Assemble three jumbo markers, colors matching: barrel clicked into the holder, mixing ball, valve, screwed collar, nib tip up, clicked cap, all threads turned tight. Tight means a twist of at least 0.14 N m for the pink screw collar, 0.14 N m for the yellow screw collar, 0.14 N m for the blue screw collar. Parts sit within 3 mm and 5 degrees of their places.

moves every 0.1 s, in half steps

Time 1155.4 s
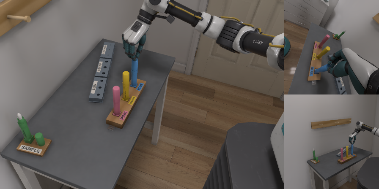C545 R504664461500600500430501429002t515538624i524558625m506552625r490541566l478539559e589627445

Rt500504500i500496500
Rt500504500i500496500
R502500498t500504500i500496500
R502504498498500502500i500496500
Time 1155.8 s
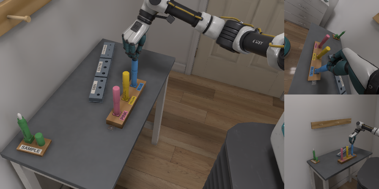C545 R504665461500600500430500429000t515541625i524553625m506551626r490541566l478539559e589627445

R502508498t500502499i499500500m500498499
R502506498t500507497i499498499m500496498r500500499l501501499
Rt501511496i499496498m499494497r500500497l501501497
Rt501512496
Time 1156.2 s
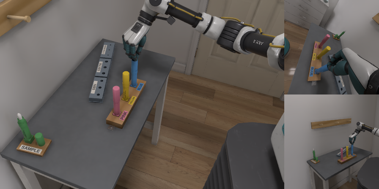C545 R504666461499600500430499429000t516543624i523553625m506550625r490541564l479540557e589628445

Rr500500497
Rr500500497l500500498
Rl500500498
R502506498r500500497l500501498
R502512498l501501498
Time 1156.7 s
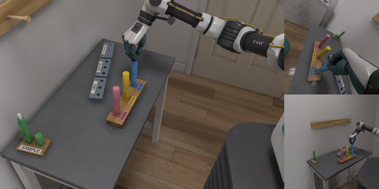C545 R504666461499600500430499429000t516545624i524553625m505550625r490541560l479540554e589628445

R504518498r500501497l500501498
R504524498l500501498
R502530498r500501498l500500498
R500534498r500501498l500501498
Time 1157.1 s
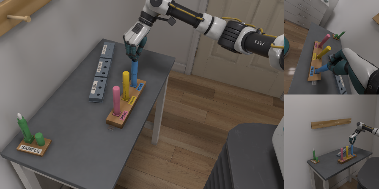C545 R505666461498600500430499429000t516545624i524553625m505550625r490541557l478541552e590628445

R500534498
Rr499501499
R500530498
R500520498
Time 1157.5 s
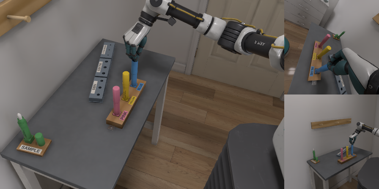C545 R505666461499600500430499429000t516545624i524553625m505550625r490542556l478542551e589628445

R498512498
R498504496
R498500496
Rr500501500
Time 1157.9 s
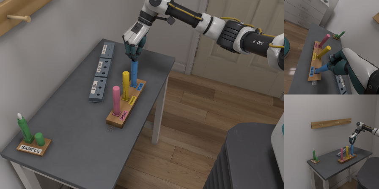C545 R504666462500600499430499429000t516545624i524553625m505550625r490542556l478542551e589628445

hold
hold
R500484496t500506497i499499499m500498498l500500501
R500464496t500491501i501510501m501511501r500498504l501498502
R500438498t499475501i502522501m501524501r501496506l501497504
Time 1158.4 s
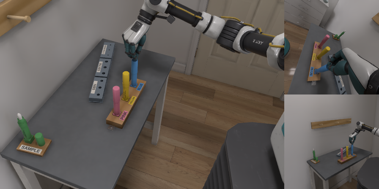C545 R504663461500600499430499429000t516544623i523555625m506552625r490543557l478542552e589627446

R502422498t499470501i500523501m501524501r500498505l501498508
R504422498i499518500m500520500l500499506
R504432496r500500502l500500504
R502452498t500496500r500500502
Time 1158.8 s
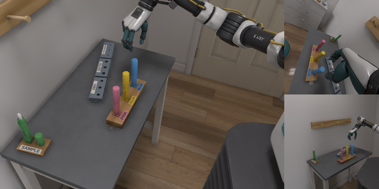C545 R504649461499600500430499429049t515515624i524579626m506579626r490540562l478539559e588621448

R502470498r500500502
R502486498r500500502
Rr500500502
Rr500500502
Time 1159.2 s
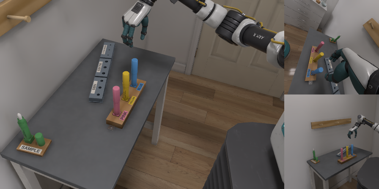C545 R504646461500600499430499429052t515513625i523580626m506580626r490540565l478539559e588620448

hold
hold
hold
hold
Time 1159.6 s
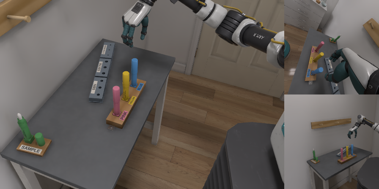C545 R504646461500600499430499429052t515513625i523580626m506580626r490540566l479539559e588620448

hold
hold
hold
hold
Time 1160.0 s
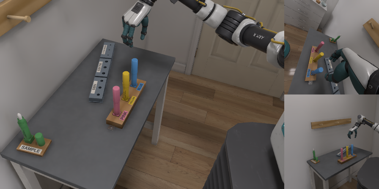C545 R504646461500600499430499429052t515513625i523580626m506580626r490540566l479539559e588620448

done
